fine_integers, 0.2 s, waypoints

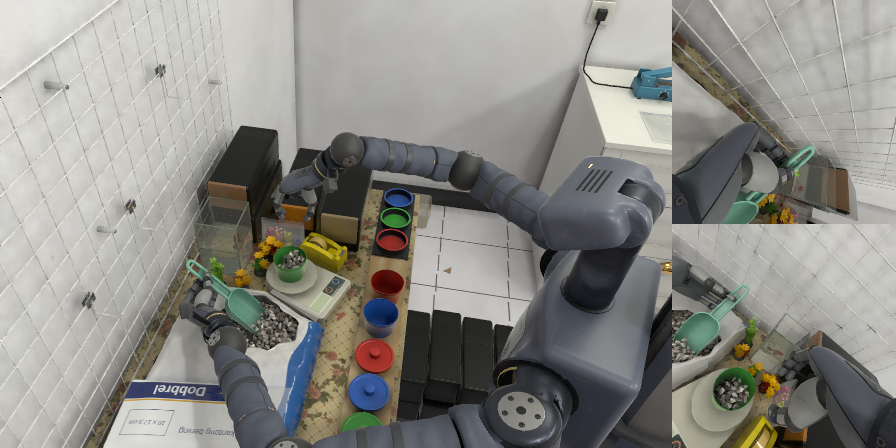R 678 -113 188, 4 4 -100, 93 37 5, 44, tips 15 18 124, 24 76 125, 6 76 125, -10 40 66, -22 39 60. L 761 127 141, 46 -88 6, -74 -35 57, 0, tips 15 -38 124, 17 -53 125, 4 -51 125, -12 -47 120, -27 -48 108. Base. Camera 125 691 1044, 36 -65 -67, -86 -50 3
67750,-11261,18814,17578,25862,871,4357,1507,1775,12408,2351,7618,12517,639,7645,12472,-1001,4026,6644,-2166,3932,6004,76063,12679,14123,15844,-3830,11373,0,1475,-3824,12406,1669,-5294,12489,424,-5050,12544,-1214,-4650,11995,-2718,-4790,10825,0,0,0

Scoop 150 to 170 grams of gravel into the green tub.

67793,-11254,18788,17482,25920,758,4385,1520,1742,12412,2349,7538,12556,632,7671,12532,-1006,4026,6651,-2147,3934,6014,75581,10109,12597,15521,-4372,9026,0,1470,-6778,10931,1968,-3468,11688,407,-4391,12244,-1102,-4196,11767,-2737,-4801,10826,-6,0,-6
